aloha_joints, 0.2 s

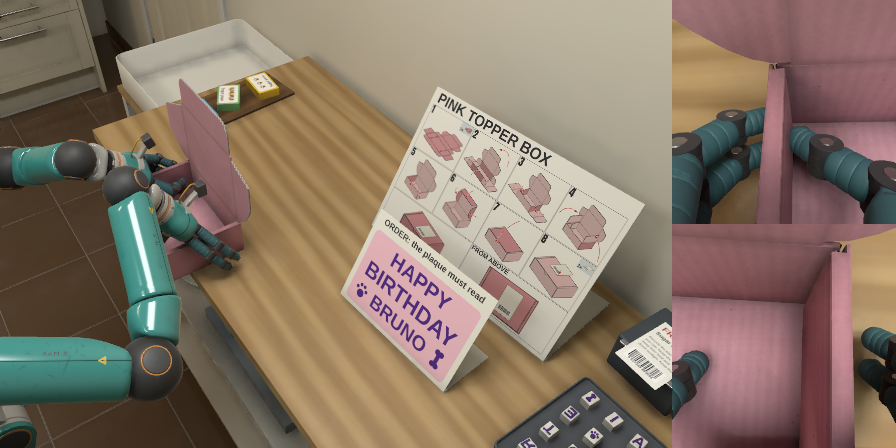R joints 82 39 -42 110 38 -105 149, 578 -85 24, 53 -2 -84, 8 -99 8, 100, tips 0 -59 146, 12 58 147, -12 58 147. L joints 69 34 -35 118 9 -101 139, 600 114 36, 78 8 -62, -1 -99 -14, 5, tips 0 10 142, 12 -13 146, -12 -10 145. Torso joints 390. Base. Camera 282 -934 912, 41 60 -69, 83 -56 0
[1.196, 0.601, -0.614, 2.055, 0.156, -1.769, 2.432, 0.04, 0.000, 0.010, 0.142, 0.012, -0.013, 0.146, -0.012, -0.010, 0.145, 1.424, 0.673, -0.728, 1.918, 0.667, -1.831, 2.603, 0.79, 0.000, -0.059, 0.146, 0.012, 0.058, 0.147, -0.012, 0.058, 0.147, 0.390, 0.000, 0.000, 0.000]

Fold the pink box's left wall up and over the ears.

[1.163, 0.611, -0.642, 2.055, 0.111, -1.720, 2.444, 0.00, 0.000, 0.005, 0.140, 0.012, -0.004, 0.143, -0.012, -0.004, 0.143, 1.431, 0.665, -0.757, 1.897, 0.659, -1.841, 2.589, 0.81, 0.000, -0.060, 0.146, 0.012, 0.057, 0.146, -0.012, 0.058, 0.147, 0.389, 0.000, 0.000, 0.000]
